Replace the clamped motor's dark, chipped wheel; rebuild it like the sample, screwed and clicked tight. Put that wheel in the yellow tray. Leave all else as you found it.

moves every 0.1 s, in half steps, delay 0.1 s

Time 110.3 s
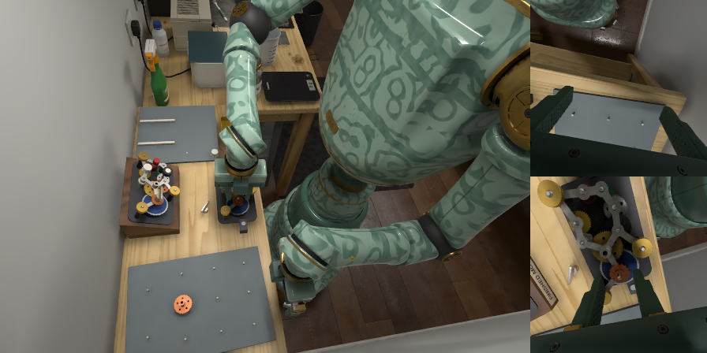C557 R501664343500600500600500505036e501593413 L529663291500600500514500401110e598625306

R500522498
R500516500
R502510500
hold
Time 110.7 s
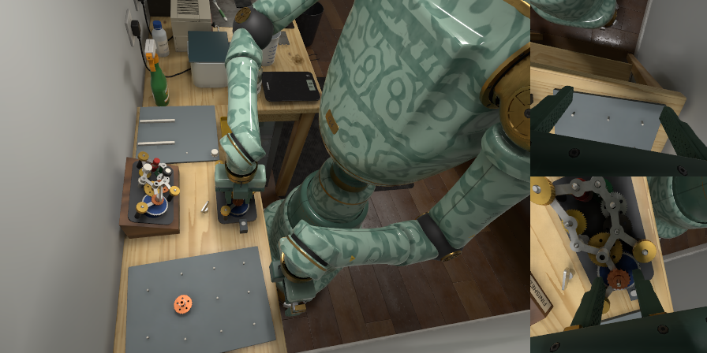C557 R501669342500600501600500505036e503595412 L529663291500600500514500401110e598625306

hold
R500500500500500502479
hold
hold
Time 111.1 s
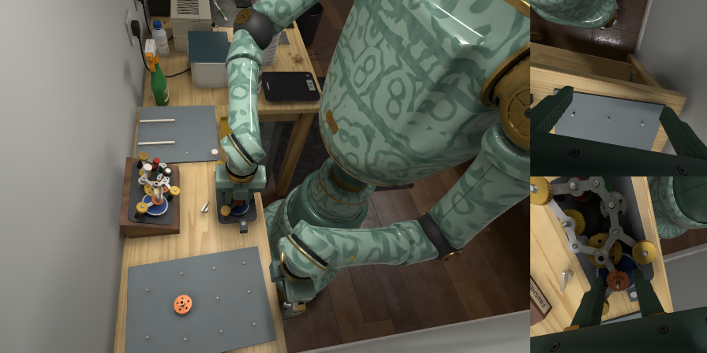C557 R501670342500600500600500505034e503595412 L529663291500600500514500401110e598625306

hold
R500498502
R500494502
R500490500
R500486500
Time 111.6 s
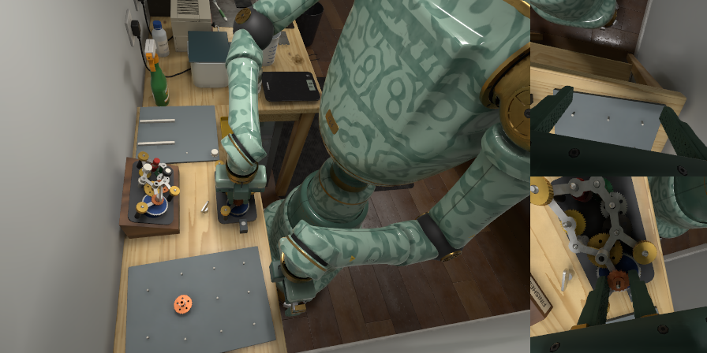C557 R501670343499600500600501505026e503595412 L529663291500600500514500401110e598625306

R500480500
R500476500
R500478500
R502486500
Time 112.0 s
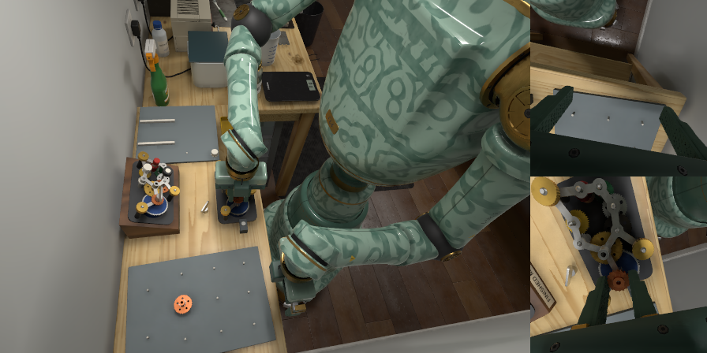C557 R501666343499600500600501505026e502593413 L529663291500600500514500401110e598625306

hold
R500498500
hold
hold
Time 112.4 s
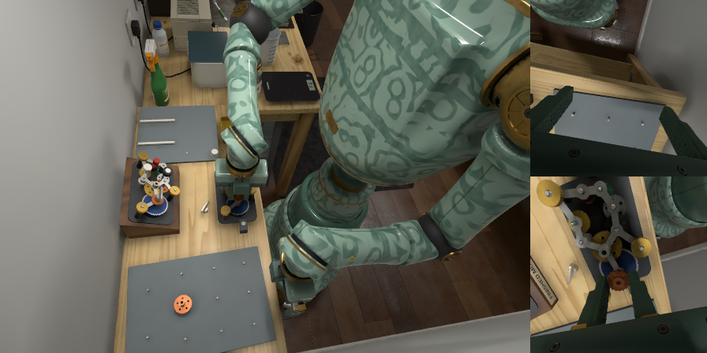C557 R501664343499600500600501505026e501592413 L529663291500600500514500401110e598625306

hold
R486492526498524498500
R470488553498550498500
R455490578498562500500
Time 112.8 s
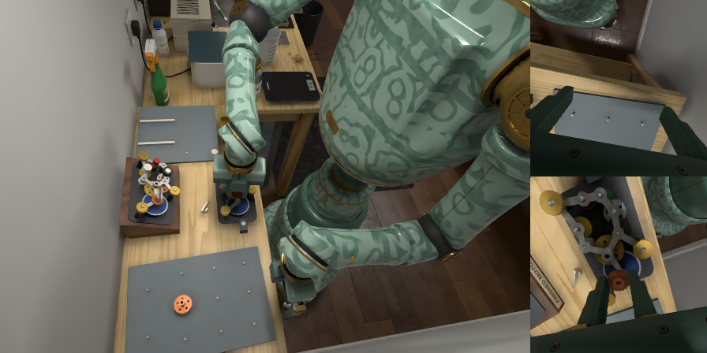C557 R499663346500600500600500494026e501592414 L529663291500600500514500401110e598625306

R446496591500562500500
R443500596500562500500
R442506598500562498500
R442512598500562498500
